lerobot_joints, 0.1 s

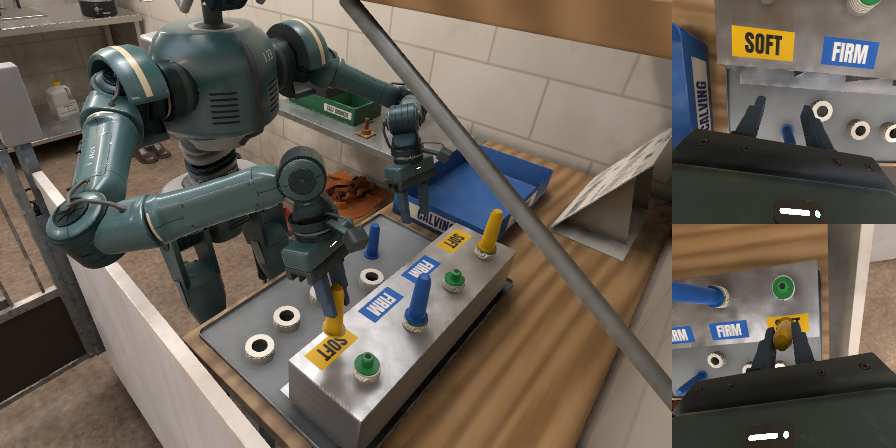R joints 71 38 -60 94 -116 95 41, 558 -196 218, 31 4 -95, 11 -99 0, 22. L joints 59 46 -61 117 -124 93 53, 468 176 159, 34 -4 -94, -15 -99 -1, 50. Torso joints 472. Base. Camera 844 -551 690, -52 62 -58, 75 67 5
{"right_j1.pos": 71.0, "right_j2.pos": 38.5, "right_j3.pos": -59.7, "right_j4.pos": 94.2, "right_j5.pos": -116.3, "right_j6.pos": 95.0, "right_j7.pos": 40.9, "right_grip.pos": 20, "left_j1.pos": 58.5, "left_j2.pos": 45.6, "left_j3.pos": -60.6, "left_j4.pos": 117.2, "left_j5.pos": -123.6, "left_j6.pos": 92.9, "left_j7.pos": 52.6, "left_grip.pos": 45, "t1.pos": 471.7, "forward.pos": 0.0, "left.pos": 0.0, "turn_left.pos": 0.0}

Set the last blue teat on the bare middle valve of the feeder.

{"right_j1.pos": 72.7, "right_j2.pos": 36.3, "right_j3.pos": -59.8, "right_j4.pos": 89.1, "right_j5.pos": -117.2, "right_j6.pos": 95.3, "right_j7.pos": 41.0, "right_grip.pos": 19, "left_j1.pos": 54.2, "left_j2.pos": 47.7, "left_j3.pos": -62.5, "left_j4.pos": 125.9, "left_j5.pos": -126.3, "left_j6.pos": 92.7, "left_j7.pos": 56.8, "left_grip.pos": 45, "t1.pos": 471.7, "forward.pos": -0.1, "left.pos": 0.2, "turn_left.pos": 0.0}
